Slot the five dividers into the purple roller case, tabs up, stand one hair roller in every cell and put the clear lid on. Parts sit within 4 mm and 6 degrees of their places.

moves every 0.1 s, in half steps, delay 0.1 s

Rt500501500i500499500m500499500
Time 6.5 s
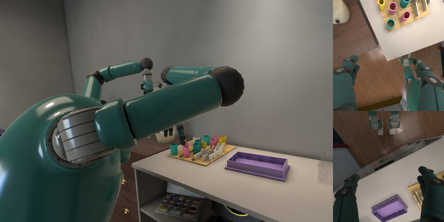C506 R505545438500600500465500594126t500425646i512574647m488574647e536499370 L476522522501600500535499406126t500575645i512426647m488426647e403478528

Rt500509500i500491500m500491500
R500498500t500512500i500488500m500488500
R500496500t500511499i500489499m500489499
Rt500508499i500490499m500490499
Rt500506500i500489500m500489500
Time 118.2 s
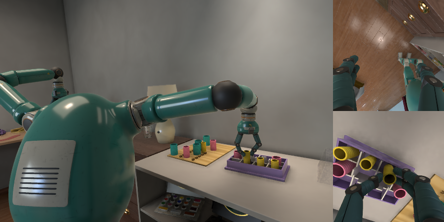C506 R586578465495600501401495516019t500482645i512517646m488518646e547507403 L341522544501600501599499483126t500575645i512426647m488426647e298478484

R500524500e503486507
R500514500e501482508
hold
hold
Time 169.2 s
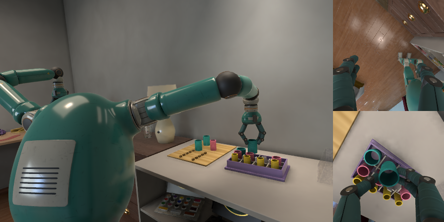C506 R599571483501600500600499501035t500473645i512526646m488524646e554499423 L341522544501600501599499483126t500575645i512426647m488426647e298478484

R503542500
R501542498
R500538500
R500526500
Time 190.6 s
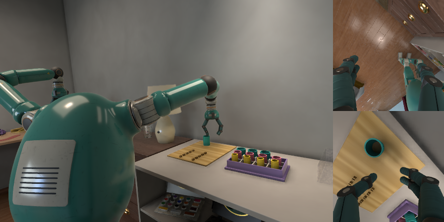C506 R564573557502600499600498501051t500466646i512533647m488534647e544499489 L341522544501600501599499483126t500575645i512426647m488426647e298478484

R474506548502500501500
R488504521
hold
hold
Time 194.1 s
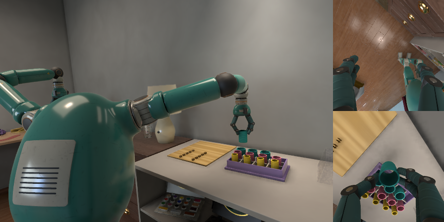C506 R602562498502600501599498512035t500474645i512526647m488525646e557499436 L341522544501600501599499483126t500575645i512426647m488426647e298477484

R565500394500494500500
R562500395498494499500
R559500399498496499500
R554502413500496500500
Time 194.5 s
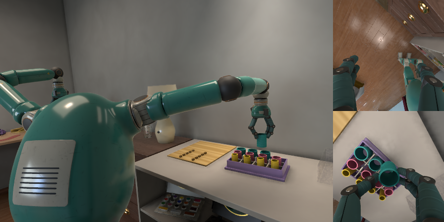C506 R614561478502600501599498516035t500474645i512526647m488525646e556502427 L341522544501600501599499483126t500575645i512426647m488426647e298478484

R538510439
R523520465498498499500
R510530485
R502534497
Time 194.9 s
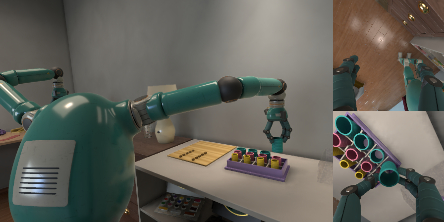C506 R621565466501600501598498518035t500474645i512526647m488525646e556503427 L341522544501600501599499483126t500575645i512426647m488426647e298478484

R499526502
R499514502
R500506500
hold
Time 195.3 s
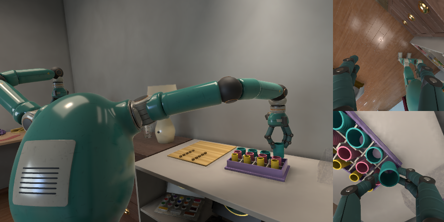C506 R621569466502600501598498518035t500474645i512526647m488525646e556503427 L341522544501600501599499483126t500575645i512426647m488426647e298478484

hold
hold
R500504500
R500510500503500500500
R500524500
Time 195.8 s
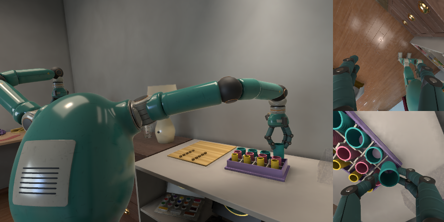C506 R621570466502600502598498518035t500474645i512526647m488525646e556503427 L341522544501600501599499483126t500575645i512426647m488426647e298478484

R501536498
R502540501500498500500
R502538501
R500528500
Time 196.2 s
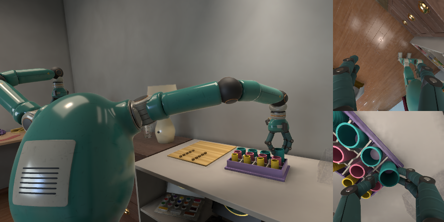C506 R621578466502600502598498518035t500474645i512526647m488525646e557503429 L341522544501600501599499483126t500575645i512426647m488426647e298478484

R500516500
R500506500
hold
hold
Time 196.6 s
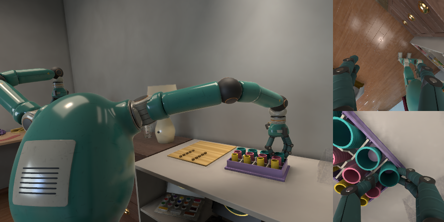C506 R621581466502600502598498518035t500474645i512526647m488525646e557503429 L341522544501600501599499483126t500575645i512426647m488426647e298478484

Rt500508498i500492499m500494499
Rt500501500i500499500m500499500
Rt500499500i500501500m500501500
Rt500498500i500503500m500503500
Rt500497500i500504500m500504500
Rt500496500i500504500m500505500
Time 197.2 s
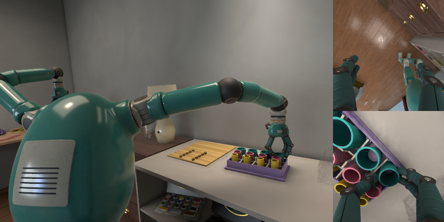C506 R621581466502600502598498518040t500471646i512529647m488528647e557503429 L341522544501600501599499483126t500575645i512426647m488426647e298478484

Rt500496500
hold
hold
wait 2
Re499492504
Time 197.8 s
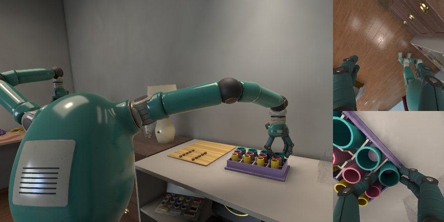C506 R621581466502600502598498518048t500467646i512532647m488532647e557503429 L341522544501600501599499483126t500575645i512426647m488426647e298478484

R500492500
R500476500
R500456500
R500436497
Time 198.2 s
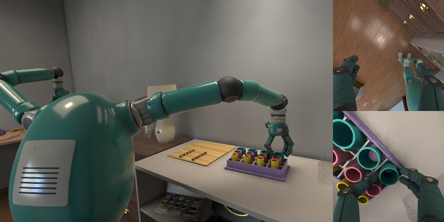C506 R621577466502600502598498518048t500467646i512532647m488532647e556502428 L341522544501600501599499483126t500575645i512426647m488426647e298477484

R498436499
R500456500
R502478501
hold
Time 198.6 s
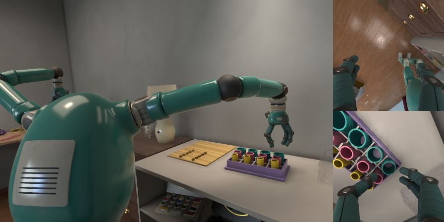C506 R621566466502600502598498518048t500467646i512532647m488532647e556501427 L341522544501600501599499483126t500575645i512426647m488426647e298477484

R500498500
hold
hold
B499499500
B497496501
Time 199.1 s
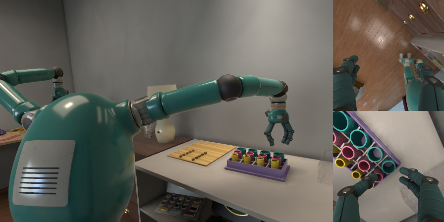C506 R622565466502600502598498518048t500467646i512532647m488532647e556501426 L341522544501600501599499483126t500575645i512426647m488426647e298477483

B494491502
B490486503
B486481504
B483477505
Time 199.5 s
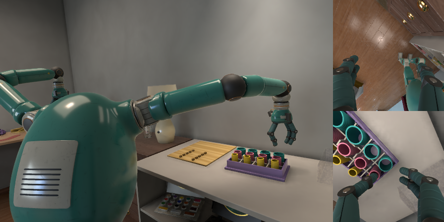C506 R626565463502600502598498519048t500467646i512532647m488532647e561501423 L344522539501600501599499484126t500575645i512426647m488426647e303477478

B481474506
B479470506
B477467507
B475465508
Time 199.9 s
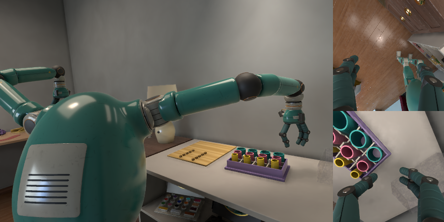C506 R638565455502600502598498521048t500467646i512532647m488532647e572501415 L355522525501600501599499486126t500575645i512426647m488426647e313477465

B474464508
B473463508
B472462508
B473462508
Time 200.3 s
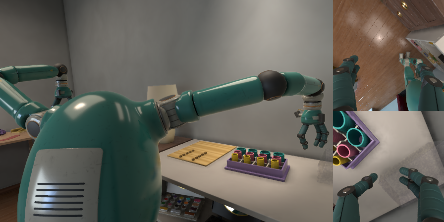C506 R650565447502600502597498523048t500467646i512532647m488532647e586501404 L365522511501600501599499488126t500575645i512426647m488426647e326477448

B474463508
B474464508
B475466508
B478469507
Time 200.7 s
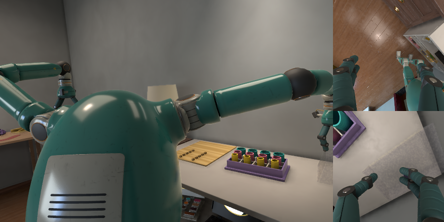C506 R664565438502600502597498526048t500467646i512532647m488532647e600501395 L378522494501600501600499491126t500575645i512426647m488426647e339477432

B480472506
B483476505
B485480504
B488484503
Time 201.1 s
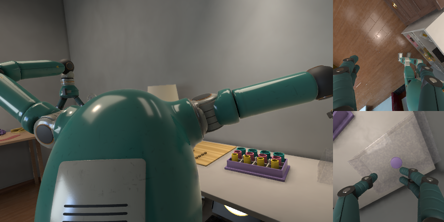C506 R673565433502600502596498527048t500467646i512532647m488532647e610501388 L386522485501600501600499492126t500575645i512426647m488426647e349477422

B491488503
B495493502
hold
hold
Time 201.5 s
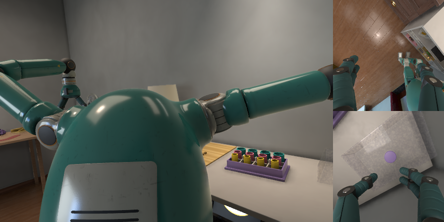C506 R675566432502600502596498528048t500467646i512532647m488532647e614501386 L388522482501600501600499493126t500575645i512426647m488426647e352477418

hold
hold
hold
R499502519500490500500t500505500i500494500m500495500
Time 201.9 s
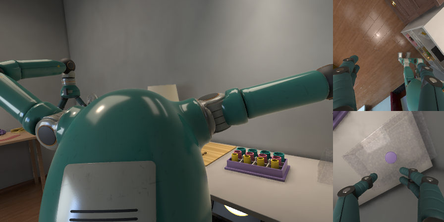C506 R675565432502600502596498528048t500467646i512532647m488532647e613501386 L388522483501600501600499493126t500575645i512426647m488426647e352477418

R495502538498478499500
R493504544498476499500t500505500i500494500m500495500
R496506534498480499500t500503499i500497499
R497504518t500508498i500494498m500494499
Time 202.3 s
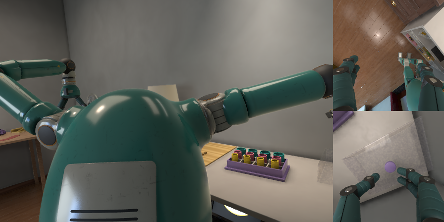C506 R674566440502600501591497542037t500472645i512526647m488527647e614500392 L388522483501600501600499493126t500575645i512426647m488426647e352477418

R498502506500496500500t500501500i500499500m500499500
hold
Ri500502501
hold
hold
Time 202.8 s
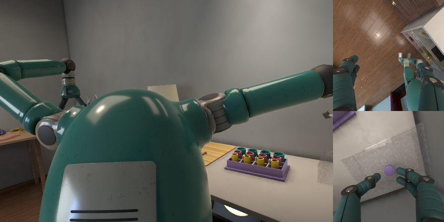C506 R674566440502600501590497544035t500474645i512525647m488525647e614500393 L388522483501600501600499493126t500575645i512426647m488426647e352477418

R502506501
R503514502
R503524502498500499500
R502532504t500504500i500495500m500496500
R499528502m500495500
